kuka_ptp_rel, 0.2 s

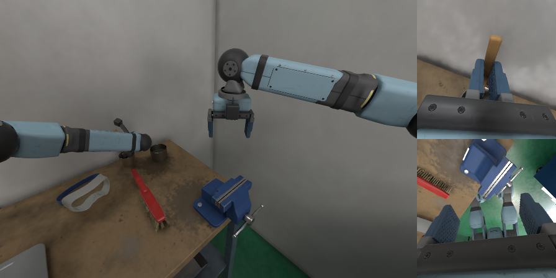R joints 98 20 -84 91 98 -98 72, 588 -44 315, 0 0 -100, 0 -100 0, 94. L joints 91 28 -124 66 31 -85 119, 818 438 131, 48 83 -26, 86 -50 0, 12. Torso joints 305. Camera 158 3 548, 85 3 -52, 3 -100 0

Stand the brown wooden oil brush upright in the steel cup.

R: PTP_REL {A1 -0.02, A2 -0.07, A3 -0.03, A4 -0.12, A5 -0.01, A6 0.00, A7 -0.05}
L: PTP_REL {A1 -0.16, A2 -0.06, A3 0.01, A4 -0.27, A5 -0.02, A6 0.18, A7 -0.01}
L: GRIP(0.0)
